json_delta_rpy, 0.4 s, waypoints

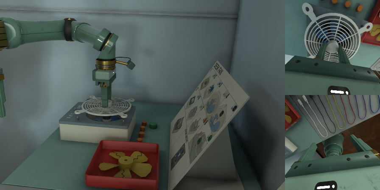R 440 -87 1014, 0 0 -100, 0 -100 0, 110. L 437 397 896, 0 0 -100, 27 -96 0, 36. Base. Camera 861 -351 1205, -34 89 -31, 93 37 3

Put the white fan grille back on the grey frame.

{"right": {"position": {"x": 0.0, "y": 0.1, "z": 0.0}}, "left": {"position": {"x": 0.1, "y": -0.2, "z": -26.4}, "rotation": {"roll": -0.1, "pitch": -0.1, "yaw": 0.2}, "grip": 0.24}, "base": {"forward": 0.0, "left": -0.1, "turn_left": 0.0}}
